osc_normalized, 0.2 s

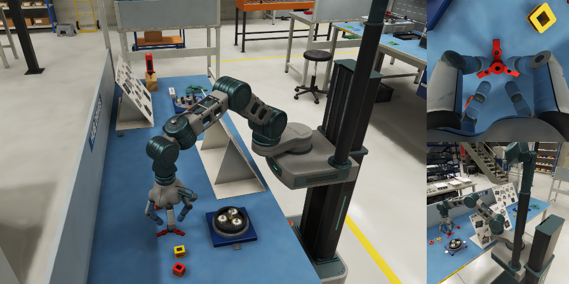R 621 309 910, 0 0 -100, 100 3 0, 43, tips 0 -31 157, 31 0 157, 0 31 157, -31 0 157. Base. Camera 637 1058 1656, -18 -83 -53, -98 21 0

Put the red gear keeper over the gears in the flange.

[-0.003, -0.005, -0.109, 0.000, 0.000, 0.061, 0.47, 0.000, 0.000, 0.000, 0.000, 0.000, 0.000, 0.000, 0.000, 0.000, 0.000, 0.000, 0.000, 0.000, 0.000, 0.000]
